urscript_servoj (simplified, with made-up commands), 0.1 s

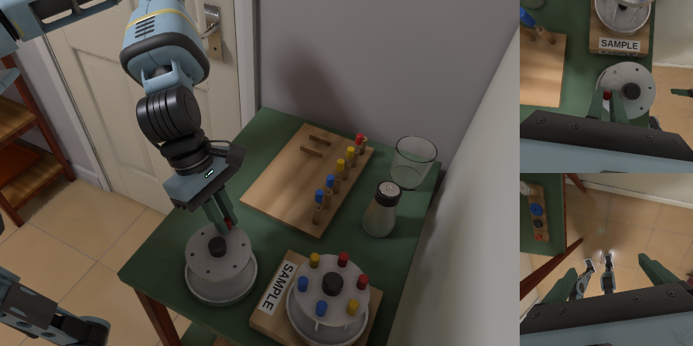R joints 21 -1 -15 114 0 -115 15, 360 -166 765, 0 0 -100, 0 -100 0, 110. L joints 123 46 -119 124 -115 53 -125, 462 161 942, 36 -21 -91, -52 -85 -1, 13. Torso joints 462. Base. Camera 564 -221 1474, -8 68 -73, 99 10 -1
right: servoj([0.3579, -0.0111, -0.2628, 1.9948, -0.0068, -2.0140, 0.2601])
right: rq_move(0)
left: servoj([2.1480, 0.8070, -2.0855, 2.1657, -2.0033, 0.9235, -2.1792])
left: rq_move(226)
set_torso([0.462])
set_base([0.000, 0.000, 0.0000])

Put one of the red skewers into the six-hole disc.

left: servoj([2.1467, 0.8107, -2.0847, 2.1676, -2.0068, 0.9206, -2.1780])
left: rq_move(255)
